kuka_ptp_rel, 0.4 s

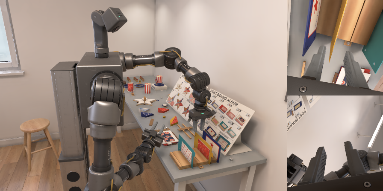R joints -9 17 -48 112 -2 17 19, 346 45 169, 56 75 34, -83 51 24, 32. L joints 98 -5 -117 73 -65 14 -90, 560 3 152, 3 0 -100, -98 -17 -3, 32. Torso joints 795. Base. Camera 89 -984 731, 15 93 -34, 99 -15 1

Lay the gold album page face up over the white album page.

R: PTP_REL {A1 -0.05, A2 0.16, A3 0.10, A4 0.05, A5 0.01, A6 0.17, A7 0.17}
L: PTP_REL {A1 0.03, A2 -1.11, A3 -0.47, A4 -1.64, A5 -0.16, A6 0.82, A7 -1.20}
